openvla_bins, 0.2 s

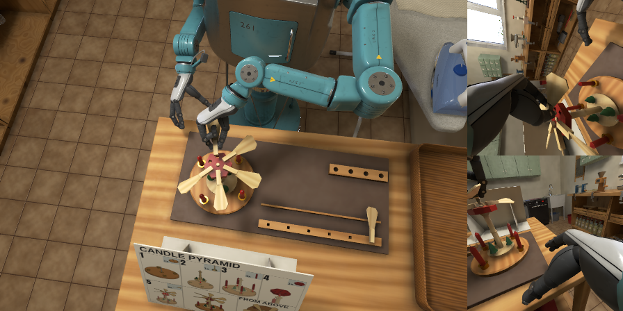R -127 -133 1055, 49 77 41, -76 61 -23, 96, tips 15 -12 123, 21 106 124, 4 106 125. L -50 -29 857, 7 85 53, 100 -9 1, 1, tips 15 -35 124, 16 -57 125, 7 -45 63. Base. Camera 1034, -3 -33 -94

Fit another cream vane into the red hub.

128 128 128 128 128 128 255 128 128 128 128 128 128 128 128 128 129 130 133 132 125 127 1 128 128 128 128 128 128 128 128 128 128 128 128
